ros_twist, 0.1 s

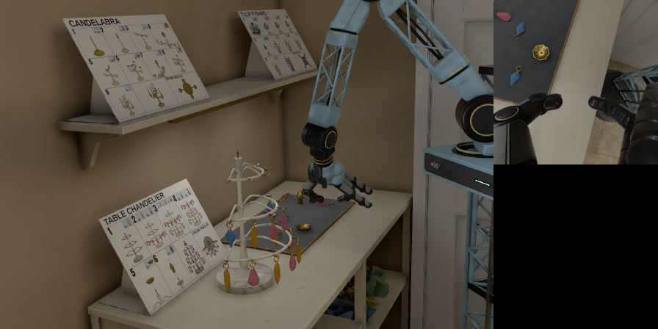R 402 -293 178, -29 -34 -89, -83 55 6, 42, tips 0 -34 158, 30 122 159, 0 31 160, -30 122 159. Base. Camera 1190 1318 788, -29 -92 -26, -95 31 -5

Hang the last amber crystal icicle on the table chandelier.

twist: {linear: {x: -0.114, y: -0.179, z: -0.037}, angular: {x: 0.13, y: -0.05, z: -1.09}}
gripper: {position: 0.043}
thumb: {thumb_x: 0.000, thumb_y: 0.000, thumb_z: 0.000}
index: {index_x: 0.000, index_y: 0.000, index_z: 0.000}
middle: {middle_x: 0.000, middle_y: 0.000, middle_z: 0.000}
ring: {ring_x: 0.000, ring_y: 0.000, ring_z: 0.000}
cmd_vel: {linear: {x: 0.000, y: 0.000}, angular: {z: 0.00}}
